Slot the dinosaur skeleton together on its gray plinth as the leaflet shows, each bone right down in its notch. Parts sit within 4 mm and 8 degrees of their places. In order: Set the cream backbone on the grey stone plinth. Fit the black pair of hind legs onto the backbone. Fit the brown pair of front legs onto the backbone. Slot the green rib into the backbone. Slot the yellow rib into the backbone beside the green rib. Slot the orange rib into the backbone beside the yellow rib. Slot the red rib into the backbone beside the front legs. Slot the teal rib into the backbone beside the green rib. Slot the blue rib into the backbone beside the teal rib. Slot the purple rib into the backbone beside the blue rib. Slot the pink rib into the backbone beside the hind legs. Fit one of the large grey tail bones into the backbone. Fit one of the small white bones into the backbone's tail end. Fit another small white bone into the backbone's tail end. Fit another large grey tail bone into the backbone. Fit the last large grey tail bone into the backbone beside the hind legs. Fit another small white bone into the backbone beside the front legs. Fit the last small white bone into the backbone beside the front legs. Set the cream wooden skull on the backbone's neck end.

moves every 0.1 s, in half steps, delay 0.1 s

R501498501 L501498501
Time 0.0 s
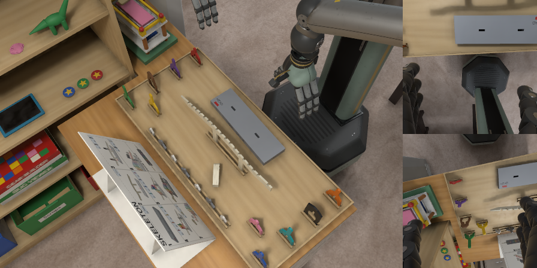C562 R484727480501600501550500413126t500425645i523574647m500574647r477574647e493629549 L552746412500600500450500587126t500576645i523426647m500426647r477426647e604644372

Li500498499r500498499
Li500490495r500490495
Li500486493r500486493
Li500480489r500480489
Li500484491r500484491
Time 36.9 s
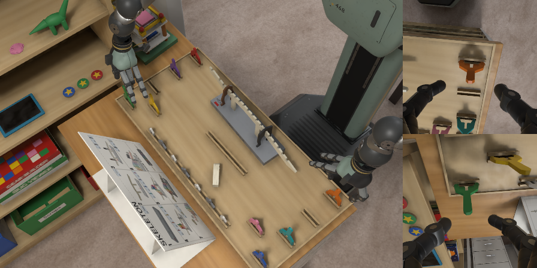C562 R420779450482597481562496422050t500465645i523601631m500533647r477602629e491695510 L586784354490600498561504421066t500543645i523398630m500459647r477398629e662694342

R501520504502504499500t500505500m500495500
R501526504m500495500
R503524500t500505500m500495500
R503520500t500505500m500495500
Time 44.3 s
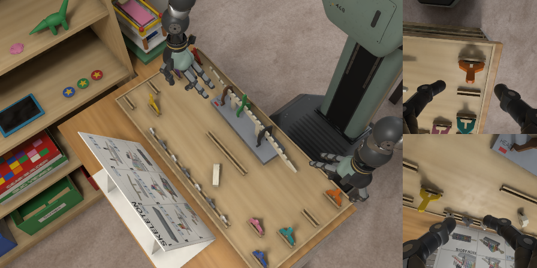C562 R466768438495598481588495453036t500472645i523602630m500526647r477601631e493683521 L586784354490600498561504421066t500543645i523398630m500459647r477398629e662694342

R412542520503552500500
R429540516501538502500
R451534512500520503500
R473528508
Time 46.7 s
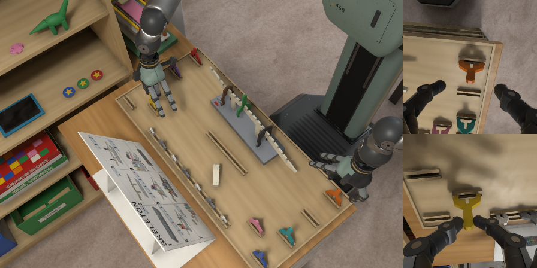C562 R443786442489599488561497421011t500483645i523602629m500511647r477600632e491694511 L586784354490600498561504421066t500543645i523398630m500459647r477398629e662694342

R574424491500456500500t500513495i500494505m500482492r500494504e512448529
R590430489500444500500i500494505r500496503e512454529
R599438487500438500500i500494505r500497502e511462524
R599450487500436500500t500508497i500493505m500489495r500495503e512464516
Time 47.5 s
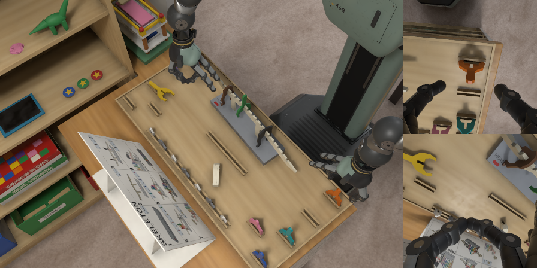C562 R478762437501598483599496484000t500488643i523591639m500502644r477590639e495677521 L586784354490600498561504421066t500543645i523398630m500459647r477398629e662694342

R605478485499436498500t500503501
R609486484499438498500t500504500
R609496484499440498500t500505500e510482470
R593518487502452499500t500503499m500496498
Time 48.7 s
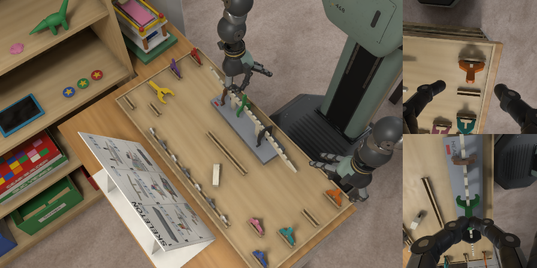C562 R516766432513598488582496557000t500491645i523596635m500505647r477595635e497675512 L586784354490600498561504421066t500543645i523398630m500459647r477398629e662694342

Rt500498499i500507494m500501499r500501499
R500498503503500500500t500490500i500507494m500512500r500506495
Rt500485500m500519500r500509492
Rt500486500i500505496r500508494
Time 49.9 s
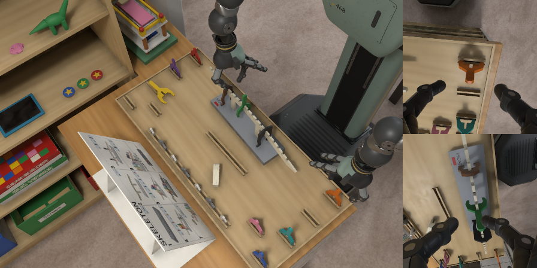C562 R508762436511598486591496542030t500475645i523599632m500523647r477603629e496675518 L586784354490600498561504421066t500543645i523398630m500459647r477398629e662694342

R442518529503564500500i500504496
R446518529503566500500
R446518529503566500500i500502498
R448518527503564500500
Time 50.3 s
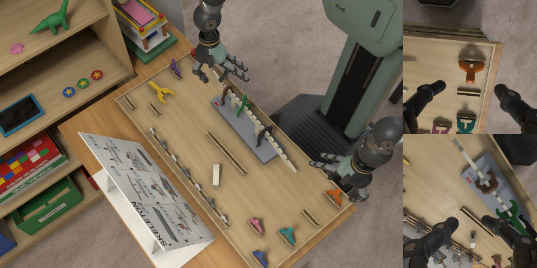C562 R494767442504599485600495493030t500475645i523602629m500523647r477603629e495679525 L586784354490600498561504421066t500543645i523398630m500459647r477398629e662694342

R451520525503564500500e495514506
R453518524503564500500e496512501
R453518524502564499500e496514501
R453518524502564499500e496514501
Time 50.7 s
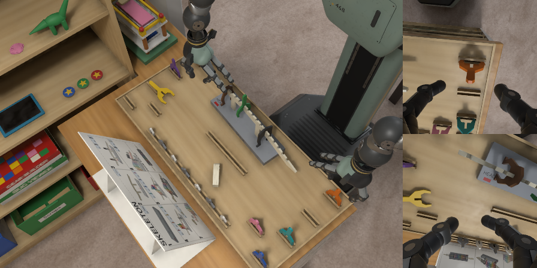C562 R483771447497599487585496447030t500475645i523603629m500523647r477603629e494682528 L586784354490600498561504421066t500543645i523398630m500459647r477398629e662694342

R453520524502564499500
R454520523502562499500
R453520524502564499500
R453520524500564500500
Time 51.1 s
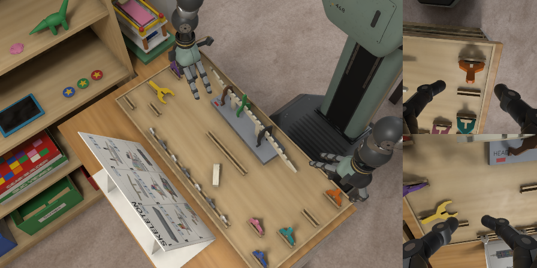C562 R472776452493599491550496413030t500475645i523603629m500523647r477603629e493686528 L586784354490600498561504421066t500543645i523398630m500459647r477398629e662694342

R453522524499564498500
R451522525499566498500e495516486
R449524526500566497500e495514484
R447524526499564498500e494518479
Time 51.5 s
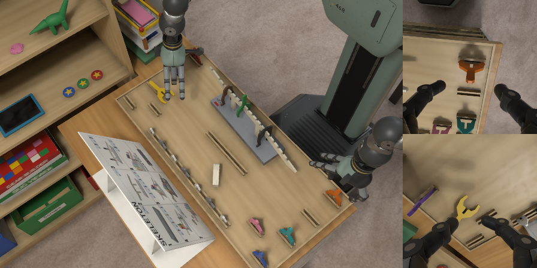C562 R461781457491600496502496400030t500475645i523603629m500523647r477603629e491690527 L586784354490600498561504421066t500543645i523398630m500459647r477398629e662694342

R445528527499564498500
R444530528499562498500
R442536529499560498500
R445538527500552500500
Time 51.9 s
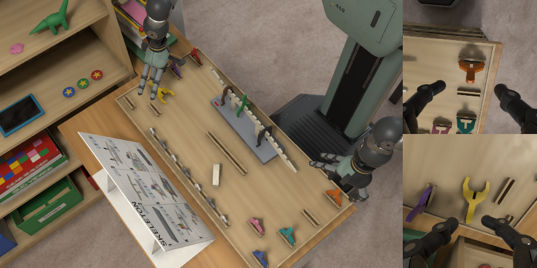C562 R448787462492600500455496411030t500475645i523603629m500523647r477603629e490695523 L586784354490600498561504421066t500543645i523398630m500459647r477398629e662694342

R462536519498530501500
R481530512
R495516506
hold
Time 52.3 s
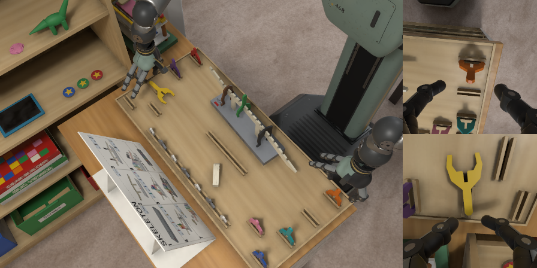C562 R439795466493600501434496425030t500475645i523603629m500523647r477603629e489701520 L586784354490600498561504421066t500543645i523398630m500459647r477398629e662694342

hold
R501498502500500500500
R501498502
hold
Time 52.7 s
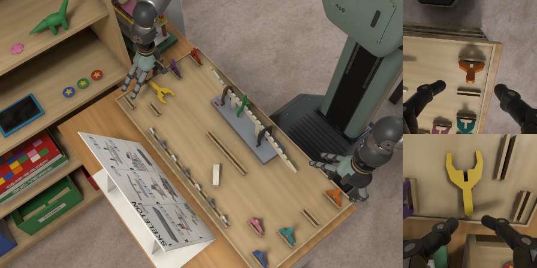C562 R439796467493600501435496424030t500475645i523603629m500523647r477603629e489701520 L586784354490600498561504421066t500543645i523398630m500459647r477398629e662694342

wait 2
R503500500t500503500m500497500
R503504500500502500500t500503499i500499501m500495499r500499501
R503508500t500501500m500499500r500500499
R502510499t500501500m500498500r500499500
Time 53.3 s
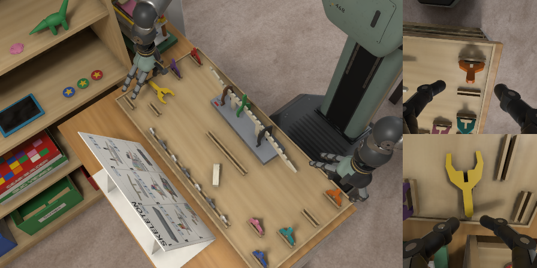C562 R439797466493600501434496425025t500477644i523603629m500520646r477602629e489702520 L586784354490600498561504421066t500543645i523398630m500459647r477398629e662694342

R503510500t500505499i500497503m500492498r500497502
R503510500t500500501i500501500m500499500r500501500
R501510502t500504499i500499501m500494498r500501500
R501510502t500499500i500501499m500504501r500502499
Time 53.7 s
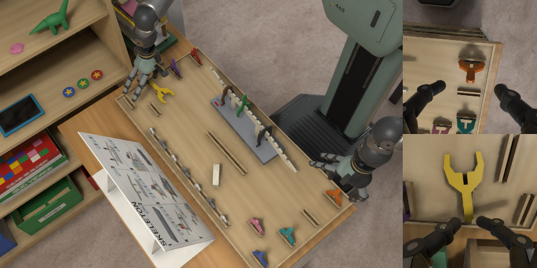C562 R439799466493600501434496425020t500479645i523602630m500517645r477602630e489703519 L586784354490600498561504421066t500543645i523398630m500459647r477398629e662694342

R501510502t500499500
R501510502i500502498
R503508500
R504506502
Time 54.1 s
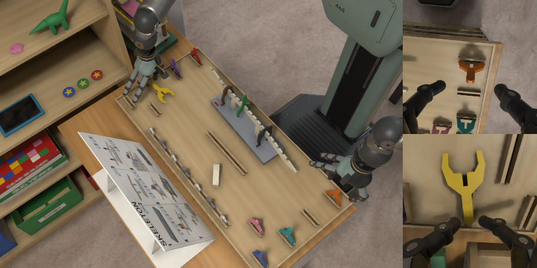C562 R439802466493600501434496425023t500479644i523601631m500519646r477603629e489704519 L586784354490600498561504421066t500543645i523398630m500459647r477398629e662694342

R502506503
R501506502
R501504502
R503502500
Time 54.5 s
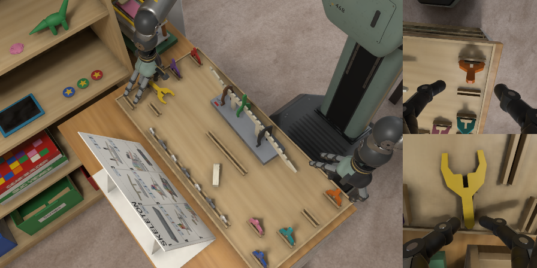C562 R439804466493600501434496425024t500478644i523601631m500520646r477603629e489705519 L586784354490600498561504421066t500543645i523398630m500459647r477398629e662694342

R501502502
R501504502
hold
hold
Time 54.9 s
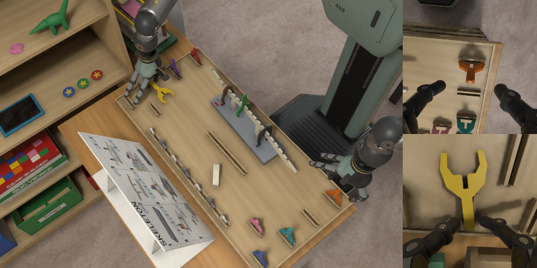C562 R439805466493600501434496425024t500478644i523601631m500520646r477603629e489706518 L586784354490600498561504421066t500543645i523398630m500459647r477398629e662694342

Ri500502498
Rt500503500m500497500
Rt500504500m500496500
Rm500496500
Rt500504500m500496500
Rt500504500m500496500
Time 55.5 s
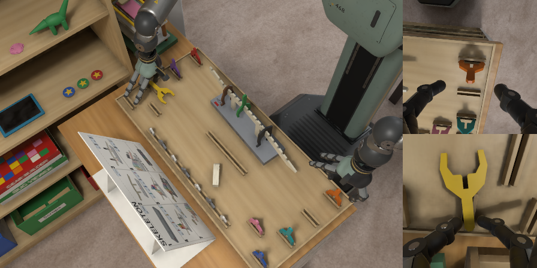C562 R439805466493600501434496425018t500481644i523600631m500517646r477603629e489706518 L586784354490600498561504421066t500543645i523398630m500459647r477398629e662694342

Rt500504500m500496500
Rt500504500m500496500
Rt500499500m500499500
Rt500503499i500501499m500494498r500498501
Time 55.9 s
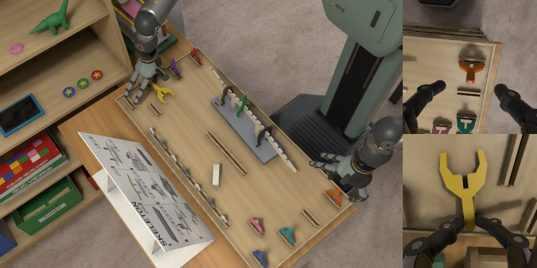C562 R439805466493600501434496425012t500485645i523600631m500514647r477603629e489706518 L586784354490600498561504421066t500543645i523398630m500459647r477398629e662694342

Rt500504498i500497502m500492496r500495505
Rt500506498i500495504m500491497r500493506
Ri500495504m500493497r500494505
Ri500497502r500495504
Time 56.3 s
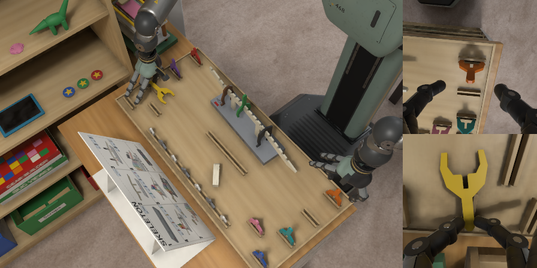C562 R439805466493600501434496425010t500485645i523595635m500512646r477598633e489706518 L586784354490600498561504421066t500543645i523398630m500459647r477398629e662694342

Rr500496503
Rr500497502
hold
Ri500503498r500498501
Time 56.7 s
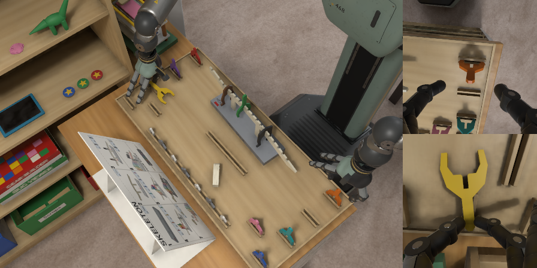C562 R439805466493600501434496425010t500485644i523588640m500513646r477592638e489706518 L586784354490600498561504421066t500543645i523398630m500459647r477398629e662694342

Ri500503498r500497502
hold
Rr500496502
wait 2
R503492500r500496502
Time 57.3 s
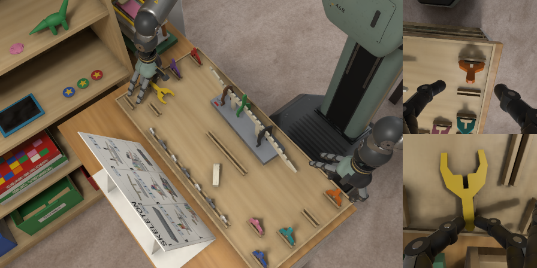C562 R439805466493600501434496425010t500485644i523590640m500513646r477587641e489706518 L586784354490600498561504421066t500543645i523398630m500459647r477398629e662694342

R503488500
R501486502
R501486502e501488494
R501484502
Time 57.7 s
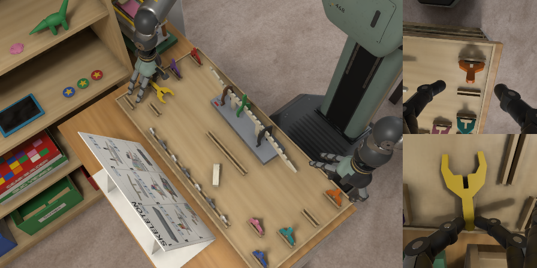C562 R439803466493600501434496425010t500485644i523590640m500513646r477583642e489705519 L586784354490600498561504421066t500543645i523398630m500459647r477398629e662694342

R502486503
hold
hold
R503498500
hold
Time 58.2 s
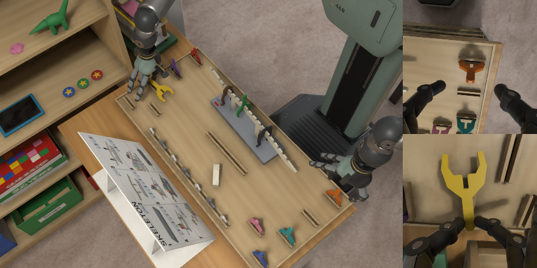C562 R439801466493600501434496425010t500485644i523590640m500513646r477583643e489703519 L586784354490600498561504421066t500543645i523398630m500459647r477398629e662694342

hold
R501498502
R494494495500496500500
R481484485501486502500
R473480478502470503500
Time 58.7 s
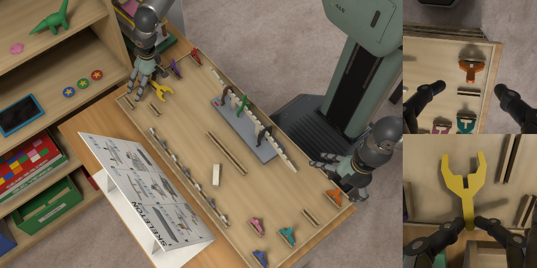C562 R439800466493600501435496424010t500485644i523590640m500513646r477583643e489703518 L586784354490600498561504421066t500543645i523398630m500459647r477398629e662694342

R476480478505450509500
R478482481504438512500
R482484486504434512500
R482486486503432513500
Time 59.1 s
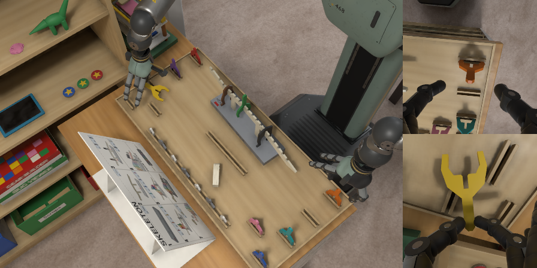C562 R433797461487599500464495407010t500485644i523590640m500513646r477583643e490700513 L586784354490600498561504421066t500543645i523398630m500459647r477398629e662694342

R482488486500434513500
R480488487500434513500
R480488487499434511500
R479488483496434511500e497514512
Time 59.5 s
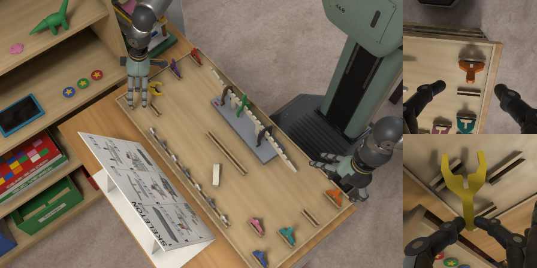C562 R429794457480598492514495401010t500485644i523590640m500513646r477583643e490698515 L586784354490600498561504421066t500543645i523398630m500459647r477398629e662694342

R475490484494434512500
R475500484495446509500
R477510483496470505500
R486512485500488503500
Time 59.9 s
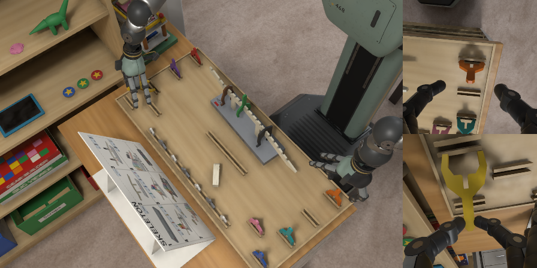C562 R423793453480596479557495418010t500485644i523590640m500513646r477583643e489699518 L586784354490600498561504421066t500543645i523398630m500459647r477398629e662694342

hold
R501500502
hold
hold
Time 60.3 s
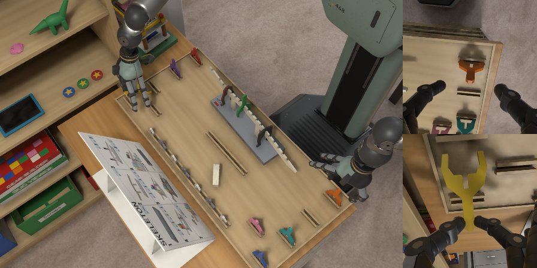C562 R421795451480595478562495422010t500485644i523590640m500513646r477583643e489701515 L586784354490600498561504421066t500543645i523398630m500459647r477398629e662694342

R503500500
R503506500497498500500
R501510502
R502510503
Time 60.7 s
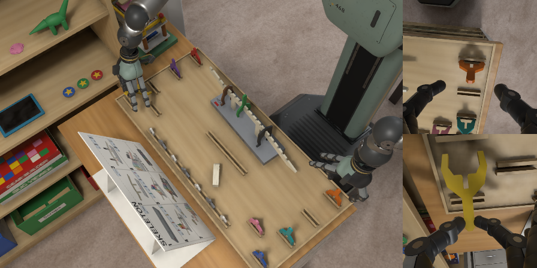C562 R421795451480595477562494422010t500485644i523590640m500513646r477583643e489701515 L586784354490600498561504421066t500543645i523398630m500459647r477398629e662694342

R501508502499500498500
R501508502
R503506500
R504504502
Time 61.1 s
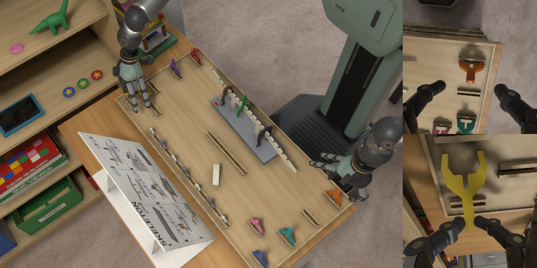C562 R421798451481595476562493422010t500485644i523590640m500513646r477583643e489703515 L586784354490600498561504421066t500543645i523398630m500459647r477398629e662694342

R505502504
R505500504
R505498504
R504498505
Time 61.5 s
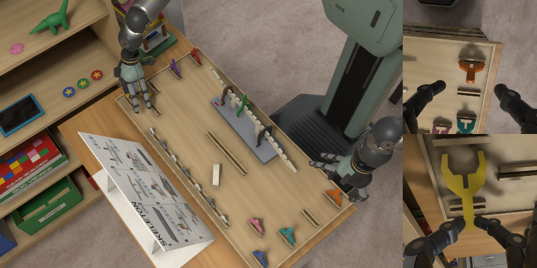C562 R421799451481595476562493422010t500485644i523590640m500513646r477583643e489704515 L586784354490600498561504421066t500543645i523398630m500459647r477398629e662694342

R505498506
R506498505
R506498505
R505498504
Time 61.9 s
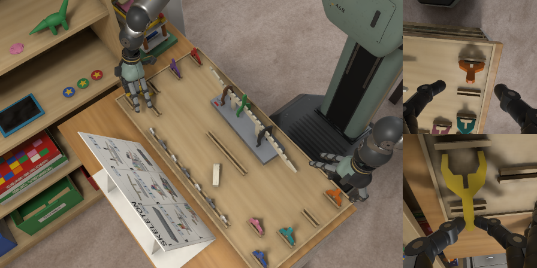C562 R422799452481595476562493422010t500485644i523590640m500513646r477583643e489703517 L586784354490600498561504421066t500543645i523398630m500459647r477398629e662694342

R505498504
R505498504
R505498504
R506498505
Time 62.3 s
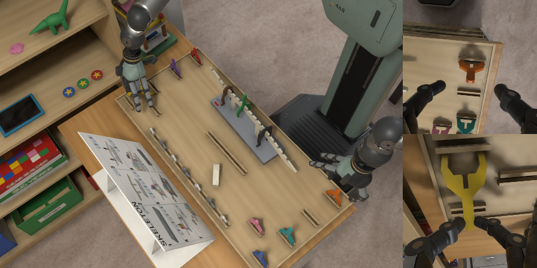C562 R423799453481595476562493422010t500485644i523590640m500513646r477583643e489703518 L586784354490600498561504421066t500543645i523398630m500459647r477398629e662694342

R506498505
R506498505
R503498500
R502500499
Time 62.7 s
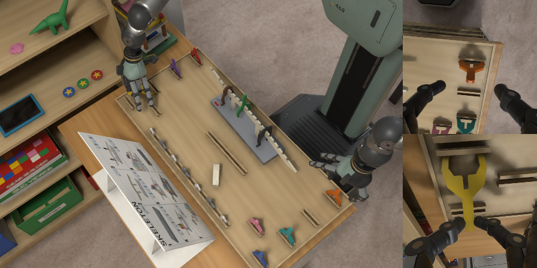C562 R423799453481595476562493422010t500485644i523590640m500512646r477583643e489703519 L586784354490600498561504421066t500543645i523398630m500459647r477398629e662694342

hold
hold
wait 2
R500498500
R499498498500498503500
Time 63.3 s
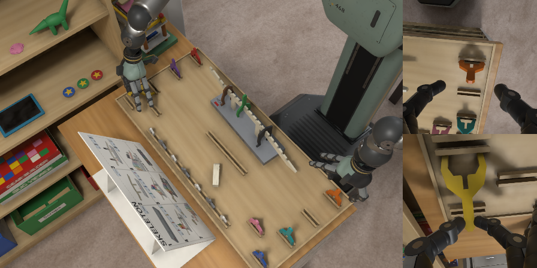C562 R423799453481595476562493422010t500485644i523590640m500512646r477583643e489703518 L586784354490600498561504421066t500543645i523398630m500459647r477398629e662694342

R504490502
R509480508500500500500
R510476510
R512478509
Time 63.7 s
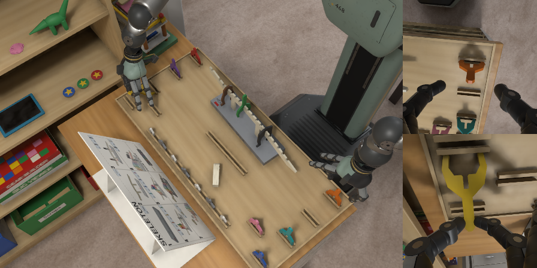C562 R424797453480595476563494422010t500485644i523590640m500513646r477583643e489702520 L586784354490600498561504421066t500543645i523398630m500459647r477398629e662694342

R515482509502500499500
R514482512
R516482511
R518484514502500499500
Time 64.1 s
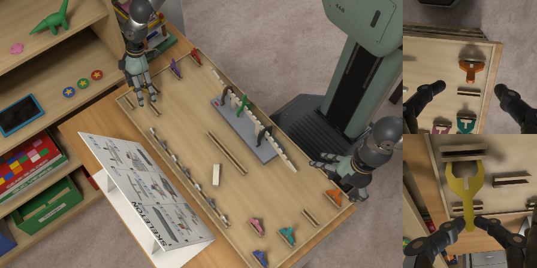C562 R426793455481595477563494422010t500485644i523590640m500513646r477583643e490699523 L586784354490600498561504421066t500543645i523398630m500459647r477398629e662694342

R518484514
R517484512500500497500
R518488514
R519488515
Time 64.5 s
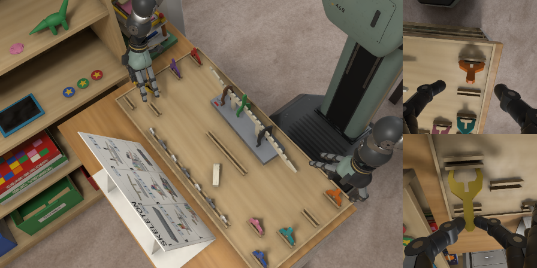C562 R430790457482596478563494422010t500485644i523590640m500513646r477583643e490697527 L586784354490600498561504421066t500543645i523398630m500459647r477398629e662694342

R519488515
R519490515502500499500
R519494515
R518494514
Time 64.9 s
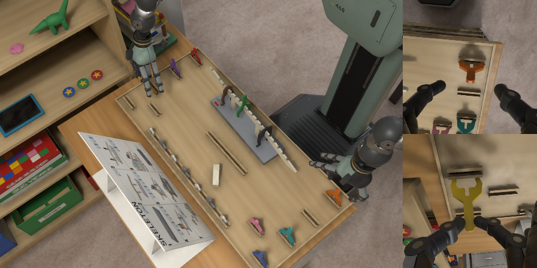C562 R434788461482596478563494422010t500485644i523590640m500513646r477583643e491696532 L586784354490600498561504421066t500543645i523398630m500459647r477398629e662694342

R519494515500500497500
R520494513
R512494509
R502490503
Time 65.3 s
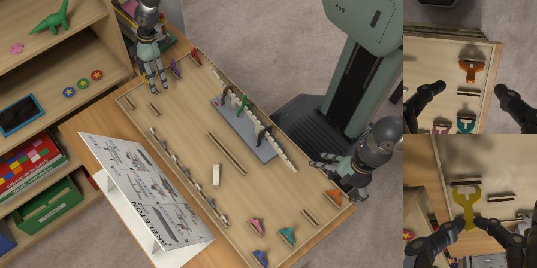C562 R437787463483596478563493422010t500485644i523590640m500513646r477583643e492696537 L586784354490600498561504421066t500543645i523398630m500459647r477398629e662694342

R499482498
R500476497
R502482499
R501492502e501492494
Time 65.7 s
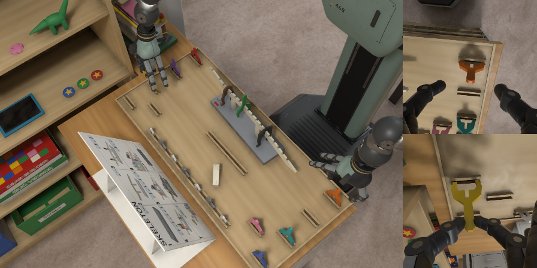C562 R437784463484596478563493422010t500485644i523590640m500513646r477583643e492694537 L586784354490600498561504421066t500543645i523398630m500459647r477398629e662694342

hold
hold
R522486493501496502500t500507497m500492497
R548470483500488503500t500511496m500486495
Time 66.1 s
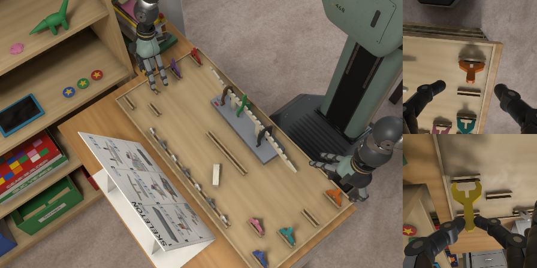C562 R437783463484596479563493422010t500485644i523590640m500513646r477583643e492693537 L586784354490600498561504421066t500543645i523398630m500459647r477398629e662694342

R575454473497472502500t500513495i500501499m500483493r500497501
R594446465495456504500t500512495i500499500r500496502
R602442462494444505500m500482492r500496502e513474523
R601446460494440505500
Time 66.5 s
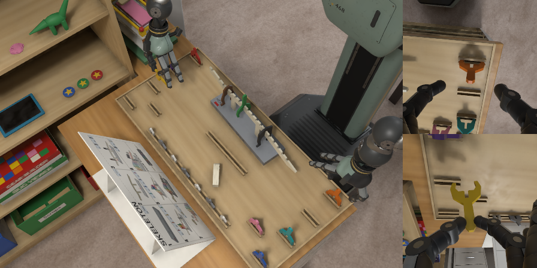C562 R452775458486595474577494437009t500487644i523588641m500513646r477581643e494690542 L586784354490600498561504421066t500543645i523398630m500459647r477398629e662694342

R598450460492438503500r500498501
R596454461492436503500
R596456464491438502500
R598458463490438500500e504482492
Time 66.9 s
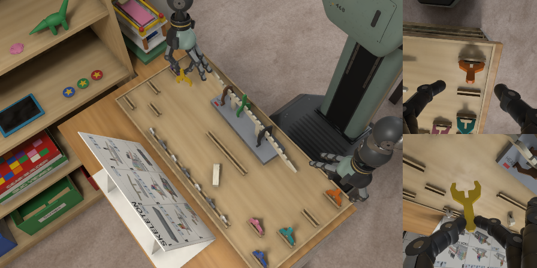C562 R474764449497593464598495479009t500487644i523584643m500513646r477578645e496686546 L586784354490600498561504421066t500543645i523398630m500459647r477398629e662694342

R598464460492438499500e501480482
R606470457492436499500e497482470
R607484456490440497500e494486462
R607498456492442496500
